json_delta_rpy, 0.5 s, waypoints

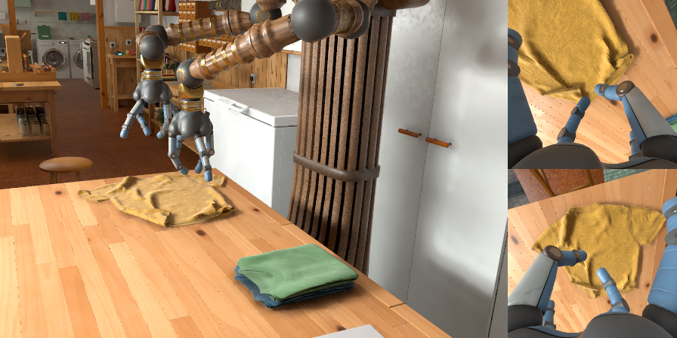R 603 -130 1055, 1 0 -100, -44 90 0, 35, tips 0 -27 178, 140 0 161, 0 27 179, -140 0 161. L 598 155 999, -1 0 -100, -100 10 0, 19, tips 0 20 179, 140 0 160, 0 -19 179, -138 0 161. Base. Camera 1242 1494 1440, -52 -80 -28, -84 54 3

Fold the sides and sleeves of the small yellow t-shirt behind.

{"right": {"position": {"x": -85.3, "y": 36.0, "z": 4.9}, "rotation": {"roll": -0.3, "pitch": 0.5, "yaw": -20.8}, "index": {"index_x": -0.2, "index_y": 0.0, "index_z": 0.2}, "middle": {"middle_x": 0.0, "middle_y": -0.3, "middle_z": 0.2}, "ring": {"ring_x": 0.1, "ring_y": 0.0, "ring_z": 0.1}}, "left": {"position": {"x": 72.1, "y": 27.2, "z": -40.6}, "rotation": {"roll": 0.2, "pitch": -0.3, "yaw": 0.0}, "thumb": {"thumb_x": 0.0, "thumb_y": 0.3, "thumb_z": -0.7}, "index": {"index_x": -0.9, "index_y": 0.0, "index_z": 0.2}, "middle": {"middle_x": 0.0, "middle_y": -0.1, "middle_z": 0.1}, "ring": {"ring_x": -1.6, "ring_y": 0.0, "ring_z": -1.4}}, "base": {"forward": 0.0, "left": -0.1, "turn_left": 0.0}}
